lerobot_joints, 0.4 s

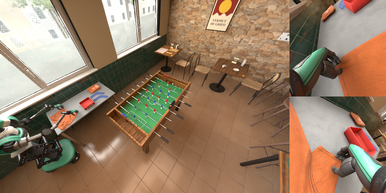R joints 65 4 -61 49 51 -50 -1, 647 38 16, 0 0 -100, 79 62 0, 33, tips 15 23 125, 21 71 126, 4 71 125, -13 72 121, -27 74 109. L joints 14 33 0 101 25 -69 15, 531 362 16, 1 0 -100, -99 -15 -1, 17, tips 15 -31 124, 21 -63 125, 4 -62 125, -13 -58 121, -28 -60 109. Torso joints 248. Base. Camera 796 -1573 1436, 48 46 -74, 64 -76 -6
{"right_j1.pos": 65.5, "right_j2.pos": 4.4, "right_j3.pos": -60.6, "right_j4.pos": 49.0, "right_j5.pos": 50.6, "right_j6.pos": -50.3, "right_j7.pos": -1.2, "right_grip.pos": 34, "right_thumb_x.pos": 14.9, "right_thumb_y.pos": 23.0, "right_thumb_z.pos": 124.5, "right_index_x.pos": 20.8, "right_index_y.pos": 70.6, "right_index_z.pos": 125.5, "right_middle_x.pos": 3.6, "right_middle_y.pos": 70.7, "right_middle_z.pos": 124.9, "right_ring_x.pos": -12.8, "right_ring_y.pos": 71.7, "right_ring_z.pos": 121.2, "right_little_x.pos": -27.3, "right_little_y.pos": 73.6, "right_little_z.pos": 109.3, "left_j1.pos": 13.6, "left_j2.pos": 32.9, "left_j3.pos": -0.3, "left_j4.pos": 100.6, "left_j5.pos": 24.6, "left_j6.pos": -69.2, "left_j7.pos": 15.1, "left_grip.pos": 17, "left_thumb_x.pos": 15.4, "left_thumb_y.pos": -31.1, "left_thumb_z.pos": 124.3, "left_index_x.pos": 20.5, "left_index_y.pos": -63.3, "left_index_z.pos": 125.1, "left_middle_x.pos": 4.1, "left_middle_y.pos": -62.4, "left_middle_z.pos": 125.2, "left_ring_x.pos": -12.8, "left_ring_y.pos": -57.9, "left_ring_z.pos": 121.1, "left_little_x.pos": -27.9, "left_little_y.pos": -59.7, "left_little_z.pos": 109.4, "t1.pos": 247.9, "forward.pos": 0.0, "left.pos": 0.0, "turn_left.pos": 0.0}

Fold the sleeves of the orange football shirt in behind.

{"right_j1.pos": 65.4, "right_j2.pos": 4.2, "right_j3.pos": -60.6, "right_j4.pos": 48.3, "right_j5.pos": 50.8, "right_j6.pos": -50.1, "right_j7.pos": -1.5, "right_grip.pos": 22, "right_thumb_x.pos": 14.8, "right_thumb_y.pos": 29.4, "right_thumb_z.pos": 124.6, "right_index_x.pos": 20.8, "right_index_y.pos": 62.7, "right_index_z.pos": 125.6, "right_middle_x.pos": 3.7, "right_middle_y.pos": 64.0, "right_middle_z.pos": 125.2, "right_ring_x.pos": -12.8, "right_ring_y.pos": 66.0, "right_ring_z.pos": 121.2, "right_little_x.pos": -27.4, "right_little_y.pos": 67.1, "right_little_z.pos": 109.3, "left_j1.pos": 13.6, "left_j2.pos": 32.8, "left_j3.pos": -0.4, "left_j4.pos": 100.2, "left_j5.pos": 24.5, "left_j6.pos": -69.0, "left_j7.pos": 15.0, "left_grip.pos": 0, "left_thumb_x.pos": 19.6, "left_thumb_y.pos": -67.6, "left_thumb_z.pos": 106.8, "left_index_x.pos": 20.1, "left_index_y.pos": -43.2, "left_index_z.pos": 117.0, "left_middle_x.pos": 4.1, "left_middle_y.pos": -52.1, "left_middle_z.pos": 120.5, "left_ring_x.pos": -12.8, "left_ring_y.pos": -57.9, "left_ring_z.pos": 121.1, "left_little_x.pos": -27.9, "left_little_y.pos": -59.7, "left_little_z.pos": 109.5, "t1.pos": 247.4, "forward.pos": 0.0, "left.pos": 0.1, "turn_left.pos": 0.0}
